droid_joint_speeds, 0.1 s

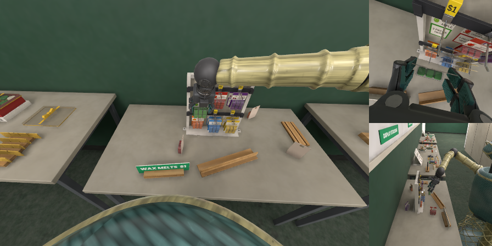R joints 113 8 83 112 -94 -71 76, 582 258 288, 36 21 -91, 51 -86 0, 72. Torso joints 556. Base. Head 33 45. Camera 119 45 687, 59 39 -71, 55 -84 0

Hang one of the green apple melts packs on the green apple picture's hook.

[0.00, -0.01, -0.01, -0.03, 0.01, 0.01, -0.02, 0.39, 0.000, 0.000, 0.000, 0.00, 0.00, 0.00]
